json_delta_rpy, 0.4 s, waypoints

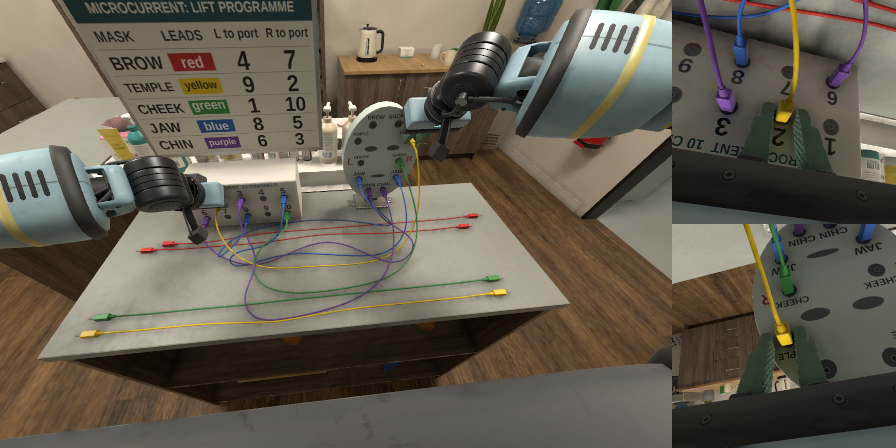R 650 -232 236, 65 1 -76, -1 100 0, 21. L 617 245 105, 65 1 -76, -1 100 0, 21. Base. Camera 163 -8 486, 68 -7 -73, -10 -100 0

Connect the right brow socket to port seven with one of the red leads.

{"right": {"position": {"x": -20.4, "y": -3.1, "z": 20.0}, "rotation": {"roll": -0.4, "pitch": 0.1, "yaw": -0.5}}, "left": {"position": {"x": -12.1, "y": -0.8, "z": 10.0}, "rotation": {"roll": 0.0, "pitch": 0.1, "yaw": 0.6}}, "base": {"forward": -0.4, "left": 0.0, "turn_left": 0.0}}
